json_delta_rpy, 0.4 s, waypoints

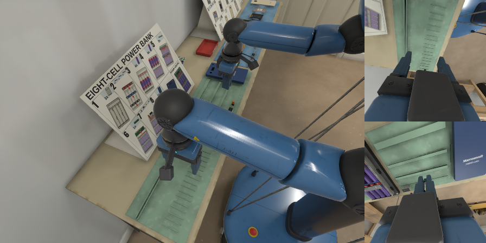R 397 -191 68, 1 0 -100, -8 -100 0, 9. L 401 218 129, 0 0 -100, -100 1 0, 69. Base. Camera 270 422 626, 30 -53 -79, -91 -42 -7

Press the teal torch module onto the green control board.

{"right": {"position": {"x": 83.2, "y": 111.1, "z": 1.9}, "rotation": {"roll": 0.4, "pitch": 0.0, "yaw": 2.9}, "grip": 0.00}, "left": {"position": {"x": 0.2, "y": 0.1, "z": -0.1}}, "base": {"forward": 0.1, "left": 0.1, "turn_left": 0.0}}
